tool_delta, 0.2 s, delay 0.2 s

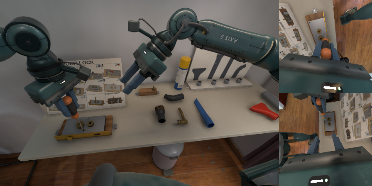R -40 218 287, -67 72 -17, -25 0 97, 43. L -211 278 243, -1 100 0, -32 0 -95, 25. Base. Head -14 41. Camera 441, 0 66 75, 100 0 0

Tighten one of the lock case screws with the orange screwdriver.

R500500500500500500500 L497499504500500586475
